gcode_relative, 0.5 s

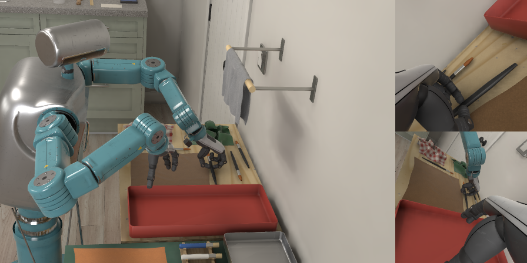R 401 -326 173, 0 0 -100, 57 82 -1, 96, tips 15 -12 123, 21 106 124, 4 106 125. L 613 -31 10, 0 0 -100, -100 -1 0, 1, tips 18 -34 106, 19 -56 108, 7 -45 64. Base. Camera 262 -1662 1019, 15 87 -46, 99 -14 8

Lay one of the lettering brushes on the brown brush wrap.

T2 G91 G1 X0.8 Y-0.3 Z10.0 A0.0 B0.0 C0.0 S0.0
